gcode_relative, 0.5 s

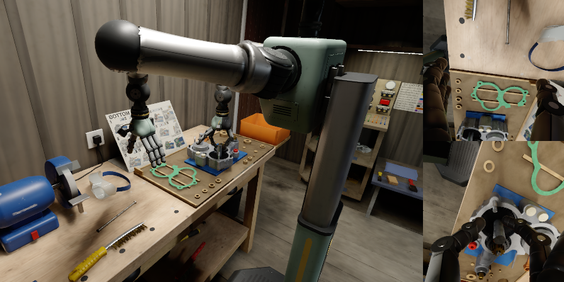R 368 -12 167, -1 -1 -100, 87 50 -1, 24, tips 0 -22 145, 23 103 129, 0 20 147, -23 103 129. L 454 356 224, -1 0 -100, 100 7 -1, 126, tips 0 76 145, 23 -74 147, 0 -74 147, -23 -74 146. Base. Camera -198 833 632, 54 -74 -40, -80 -60 4

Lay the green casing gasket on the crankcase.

T1 G91 G1 X-0.6 Y-54.6 Z9.3 A0.4 B0.1 C37.5 S66.2
T1 M100 (thumb) 0.0 -18.1 0.2
T1 M100 (middle) 0.0 17.2 0.1
T2 G91 G1 X27.8 Y-83.4 Z-53.9 A0.2 B0.3 C37.6 S126.1
